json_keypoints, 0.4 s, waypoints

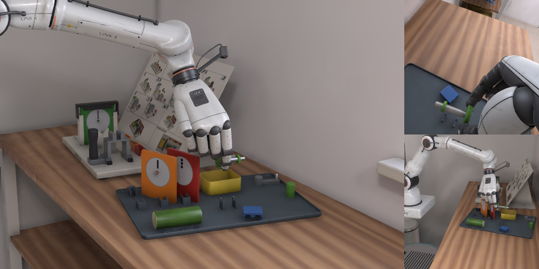R 745 -202 956, 27 16 -95, -8 -98 -19, 17, tips 21 39 176, 24 91 178, 10 63 89, -15 60 80, -31 59 72. Base. Camera 74 -1493 1450, 42 86 -29, 90 -43 2
{"arm": {"points": [712.7, -221.4, 1070.0, 746.7, -183.7, 959.7, 743.8, -220.1, 952.7], "thumb": [20.8, 38.6, 176.2], "index": [23.6, 90.9, 177.8], "middle": [9.6, 63.3, 88.9], "ring": [-14.5, 60.2, 79.8], "little": [-31.2, 59.5, 72.2]}, "base": [0.0, 0.0, 0.000]}

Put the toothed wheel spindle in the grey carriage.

{"arm": {"points": [712.9, -222.2, 1141.9, 746.1, -191.8, 1030.2, 744.4, -213.3, 1026.0], "thumb": [25.8, 72.7, 165.2], "index": [27.4, 58.8, 165.5], "middle": [9.6, 63.8, 88.8], "ring": [-14.7, 60.9, 79.1], "little": [-30.2, 58.5, 72.9]}}
